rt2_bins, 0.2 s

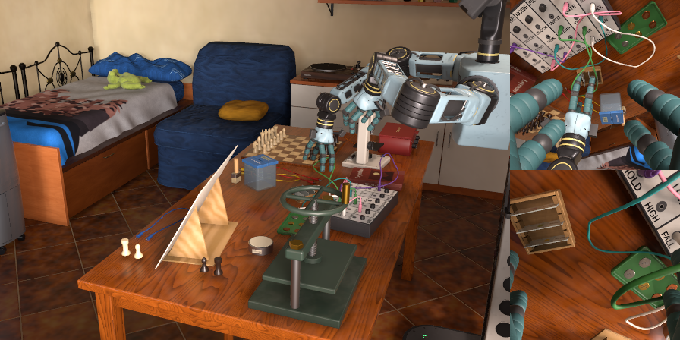R 576 -69 929, 11 11 -99, -70 71 0, 112, tips 19 -66 131, 19 66 131, -19 66 131, -19 -66 131. L 400 133 1146, 32 -30 -90, 68 73 0, 48, tips 19 32 131, 19 -32 131, -19 -33 131, -19 32 131. Base. Camera 80 1833 1650, 34 -87 -36, -93 -36 0

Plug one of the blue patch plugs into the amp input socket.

0 128 128 128 128 128 128 1 128 128 128 128 128 128 128 128 128 128 128 128 127 128 128 128 128 128 145 128 128 128 128 128 128 128 128 128 128 128 128 128 128 128
